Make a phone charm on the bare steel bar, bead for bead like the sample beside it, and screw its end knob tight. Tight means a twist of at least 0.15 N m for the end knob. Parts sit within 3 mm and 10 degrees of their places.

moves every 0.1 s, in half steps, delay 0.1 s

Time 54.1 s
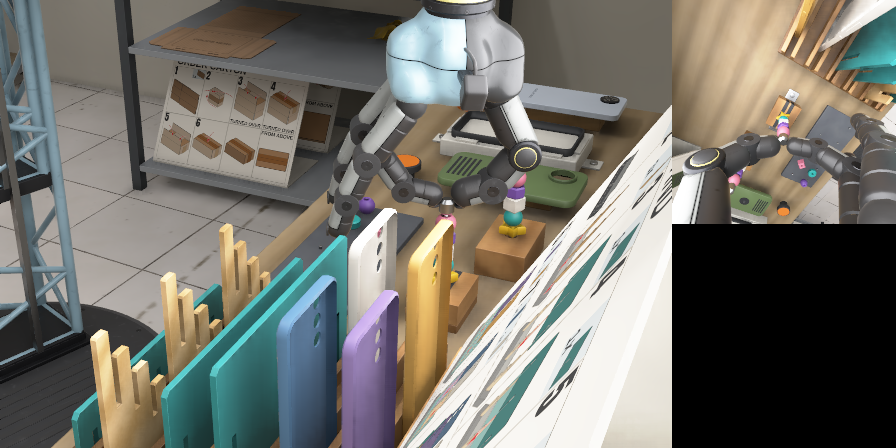C526 R525598460500600500400500500007t500483658i530595676m500513660r470595676e415497455

R497504501500570500500
R497504501499584502500e506482507
R500504500499586502500
R500504500500586500500e509480508
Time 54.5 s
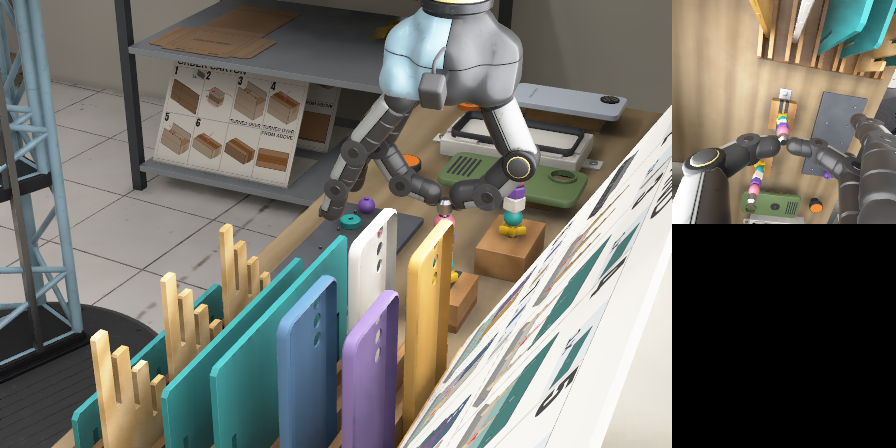C526 R525598460500600500408500539007t500484658i530595676m500513660r470595676e415494456

R500504500500586500500
R500504500499586502500e509478510
R500504500499586502500
R498504499500584500500e509478510
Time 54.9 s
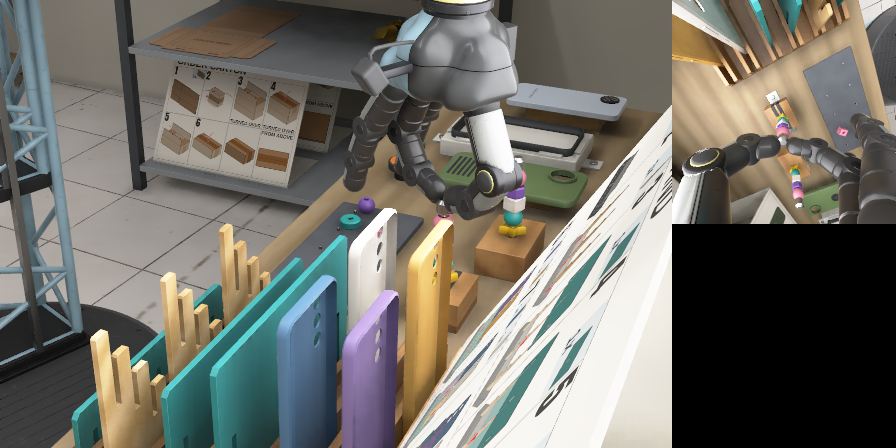C526 R525598460500600500450500586007t500483658i530595676m500513660r470595676e417489458

R497504501500584500500
R497502501500576500500e509480510
R499502502500544500500
R497504501502514501500t500506497m500493497
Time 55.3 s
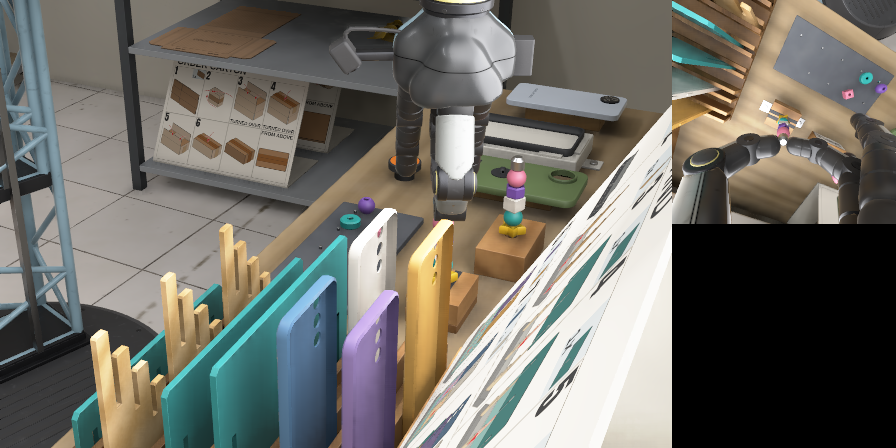C526 R525598460500600500508500600007t500483658i530595676m500513660r470595676e419483461

hold
hold
R501502498500496500500t500504498m500495498
R503500497500494500500t500501500m500499500
